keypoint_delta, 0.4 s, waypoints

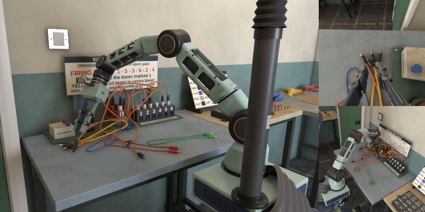R -306 313 933, -29 83 -47, -84 1 54, 24. Base. Camera 387, 0 23 97, 100 -2 0

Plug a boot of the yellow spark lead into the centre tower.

R491506488498500503505500498
